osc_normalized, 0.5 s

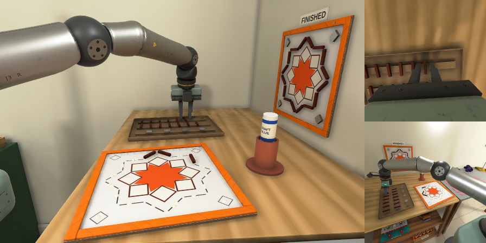R 543 565 810, -2 21 -98, 100 9 0, 24. Base. Camera 492 -230 1024, 5 96 -29, 100 -5 -1

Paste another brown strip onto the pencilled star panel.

[0.002, -0.002, -0.024, 0.000, 0.000, 0.000, 0.87, 0.000, 0.000, 0.000]
